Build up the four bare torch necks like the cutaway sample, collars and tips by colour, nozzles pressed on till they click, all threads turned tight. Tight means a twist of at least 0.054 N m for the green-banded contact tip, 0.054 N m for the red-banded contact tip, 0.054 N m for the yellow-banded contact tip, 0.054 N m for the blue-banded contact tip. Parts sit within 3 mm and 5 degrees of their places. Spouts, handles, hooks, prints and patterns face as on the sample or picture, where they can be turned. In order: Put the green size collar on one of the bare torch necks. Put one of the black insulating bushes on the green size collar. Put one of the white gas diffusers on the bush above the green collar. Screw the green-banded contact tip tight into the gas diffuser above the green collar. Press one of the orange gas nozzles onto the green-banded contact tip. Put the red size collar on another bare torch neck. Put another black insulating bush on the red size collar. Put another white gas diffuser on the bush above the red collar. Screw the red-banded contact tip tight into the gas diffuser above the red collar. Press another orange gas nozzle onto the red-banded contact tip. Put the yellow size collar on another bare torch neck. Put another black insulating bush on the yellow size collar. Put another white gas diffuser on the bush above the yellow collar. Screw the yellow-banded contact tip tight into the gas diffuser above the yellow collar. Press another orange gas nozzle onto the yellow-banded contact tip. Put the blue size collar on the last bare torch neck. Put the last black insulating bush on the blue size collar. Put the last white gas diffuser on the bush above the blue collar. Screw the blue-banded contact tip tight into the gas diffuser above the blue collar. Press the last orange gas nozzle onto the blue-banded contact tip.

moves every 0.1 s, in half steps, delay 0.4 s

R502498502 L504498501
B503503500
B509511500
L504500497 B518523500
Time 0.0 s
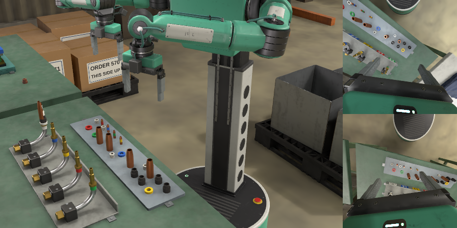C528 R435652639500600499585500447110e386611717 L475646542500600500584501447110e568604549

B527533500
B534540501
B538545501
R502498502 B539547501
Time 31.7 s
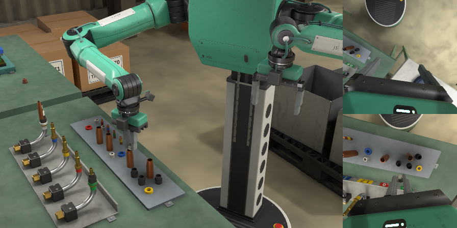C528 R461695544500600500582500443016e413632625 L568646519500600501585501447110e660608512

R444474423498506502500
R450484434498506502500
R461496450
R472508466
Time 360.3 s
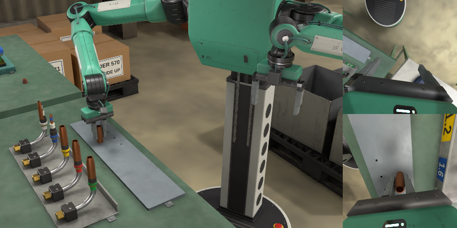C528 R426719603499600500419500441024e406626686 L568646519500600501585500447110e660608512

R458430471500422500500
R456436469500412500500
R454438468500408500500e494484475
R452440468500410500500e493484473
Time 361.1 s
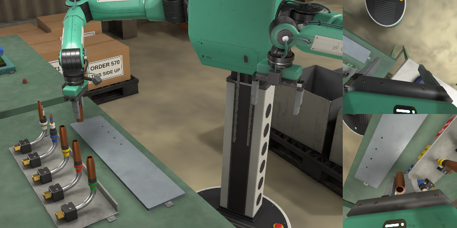C528 R410690593500600500489500401024e405618685 L568646519500600501585500447110e660608512

R451452466500426500500
R456470471500446500500
R468494477498472502500
R481508487
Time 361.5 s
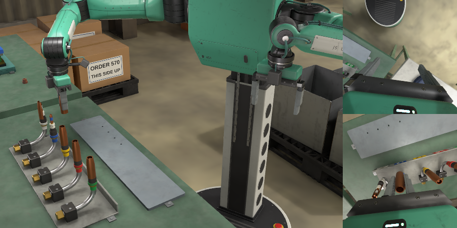C528 R400678586500600500553500415024e404615680 L568646519500600501585500447110e660608512

R493512497
R500508502
R502502502
hold
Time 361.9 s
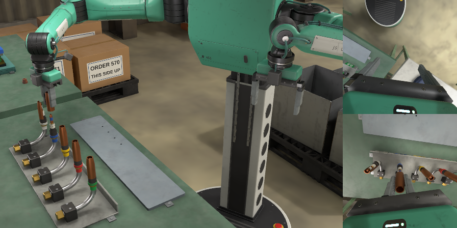C528 R391674580500600499578500437024e403614673 L568646519500600501585500447110e660608512

hold
hold
hold
hold
hold
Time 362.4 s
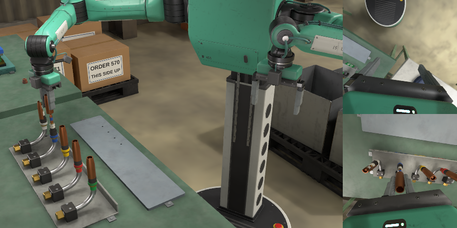C528 R391675579499600499578500437024e403615672 L568646519500600501585500447110e660608512

R502498502
R502500502
R502502502
R502506502
R502508502
R502508502
R502508502
R502508502
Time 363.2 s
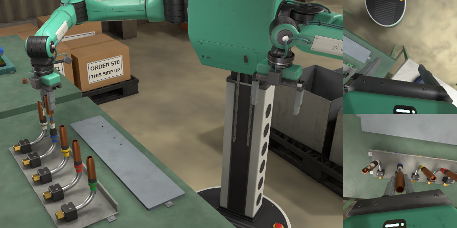C528 R391676579499600499578500437024e403615672 L568646519500600501585500447110e660608512

R502508502
R502508502
R502508502
R502508502
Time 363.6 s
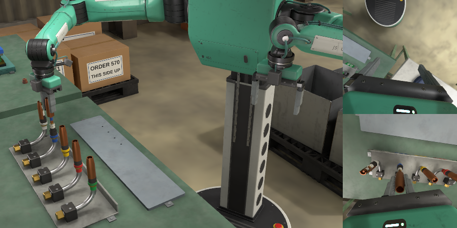C528 R391679579499600499578500437024e403615672 L568646519500600501585500447110e660608512

R502510502
R500510502
R500508502
R502508500
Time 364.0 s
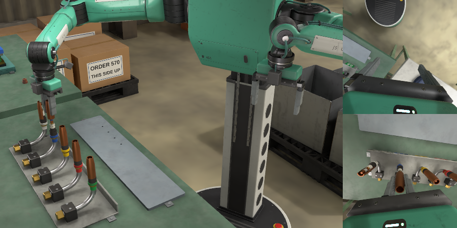C528 R391681579499600499578500437024e403616672 L568646519500600501585500447110e660608512

R502508500
R502508502
R502508502
R502508502
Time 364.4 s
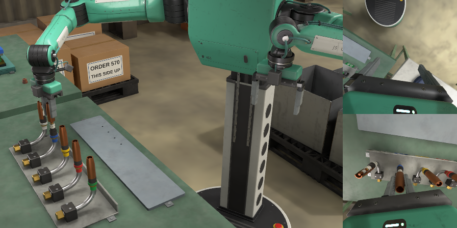C528 R391683579499600499578500437024e403617672 L568646519500600501585500447110e660608512

R502508502
R502508502
R502506502
hold
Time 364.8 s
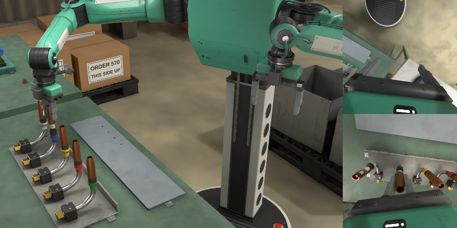C528 R391686579499600499578500437024e403618672 L568646519500600501585500447110e660608512

hold
R502498502
hold
R502500502
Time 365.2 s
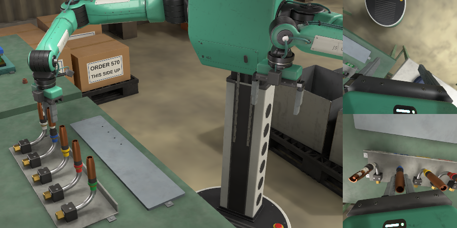C528 R391688579499600499578500437024e403618671 L568646519500600501585500447110e660608512

R500504502
R500510502500508500500
R500512502500524500500
R500514502500534500500e500502488
R500516502502538500500e500502490
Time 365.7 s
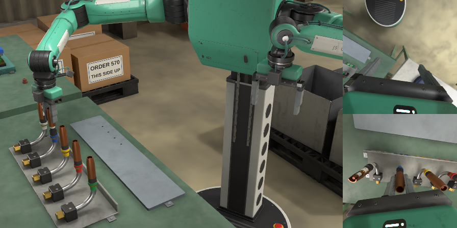C528 R391688579499600499578500437024e403619671 L568646519500600501585500447110e660608512

R500516502500538500500e499502494
R501518504500538500500
R501522504500538500500
R499524504500538500500
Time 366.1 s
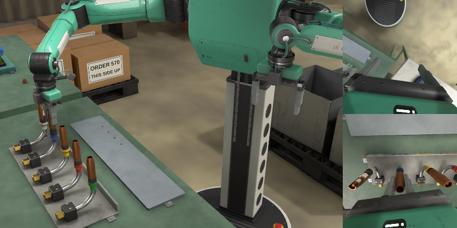C528 R391690579500600499565500424024e403619671 L568646519500600501585501447110e660608512

R499526504500530498500
R499528504502516498500
R499528504
R499530504
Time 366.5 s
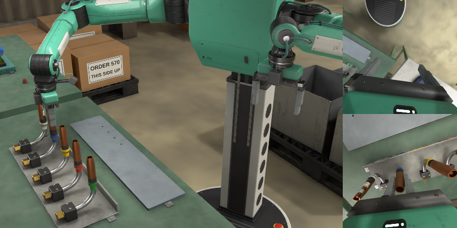C528 R391691579499600499542499409024e403619671 L568646519500600501585501447110e660609512

R499530504
R499530504500500500500
hold
hold
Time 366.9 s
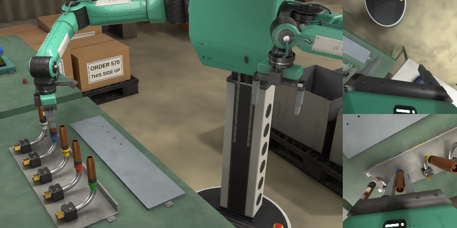C528 R391693579500600499532499405024e403620670 L569646519500600501585501447110e660609512

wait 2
R499522504
R499512504
R499504504
R499496504
R499494504
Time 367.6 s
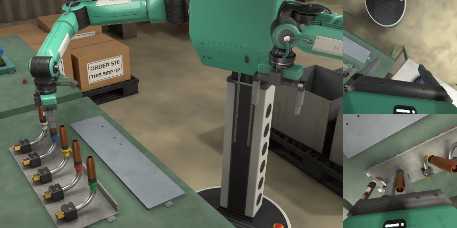C528 R391693579499600499532499405024e403620670 L569646519500600501585501447110e659609512

hold
hold
hold
R502496502
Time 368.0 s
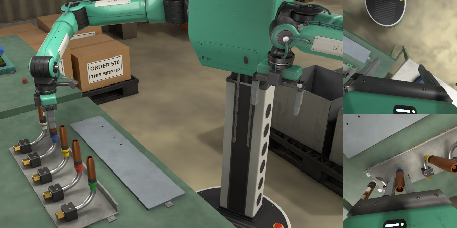C528 R391693579500600499532499405024e403620671 L568646519500600501585500447110e660609512

hold
hold
hold
R502496502
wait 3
R502496502500500500521
R502498502
hold
hold
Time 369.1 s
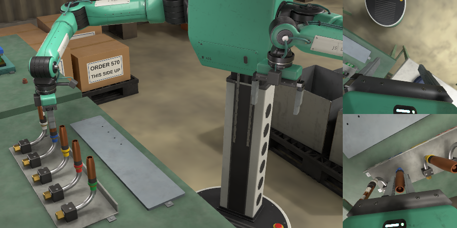C528 R391693579500600499532499405024e403620671 L568646519500600501585500447110e660609512

hold
R500490502
R499478504
R499456504
R500434502
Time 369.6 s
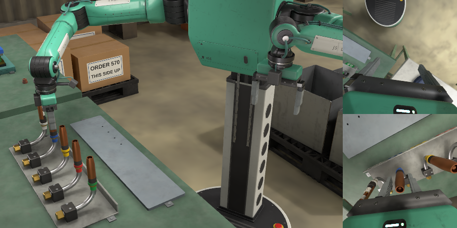C528 R391693579500600499532499405045e403620671 L568646519500600501585500447110e660609512

R505416505
R511404514
R522410535
R537432560
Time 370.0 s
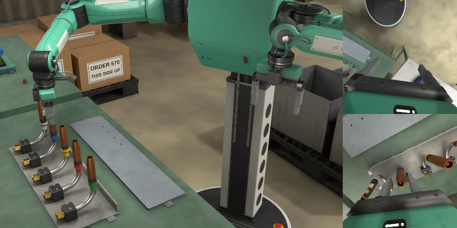C528 R390686579500600499532499405045e403619672 L568646519500600501585500447110e660609512

R546454577
R549468581
R545478571
R539484558
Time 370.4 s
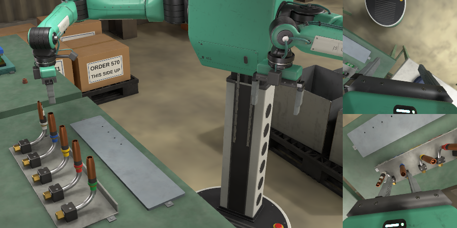C528 R394668584500600499532499405045e403614676 L568646519500600501585500447110e660609512

R528488542
R517492525
R509494515
hold
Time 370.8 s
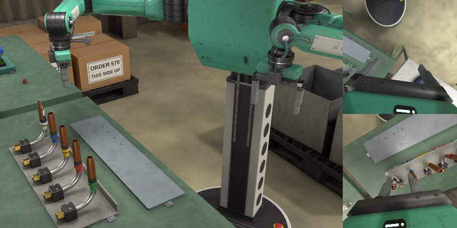C528 R403661600499600499532499405045e406611692 L568646519500600501585500447110e660609512

R502498502
hold
hold
hold
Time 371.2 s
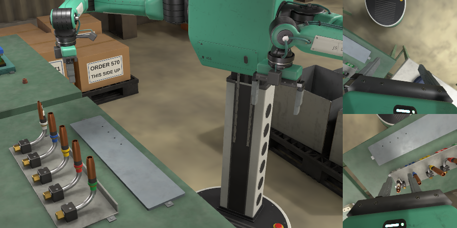C528 R406660605500600499532499405045e408611698 L568646519500600501585500447110e660609512

hold
hold
hold
hold
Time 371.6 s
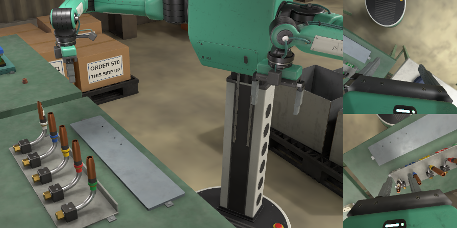C528 R406660605500600499532499405045e408611698 L568646519500600501585500447110e660609512

hold
hold
hold
hold
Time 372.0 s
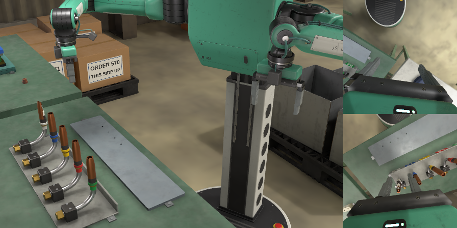C528 R406660605500600499532499405045e408611698 L568646519500600501585500447110e660609512

done
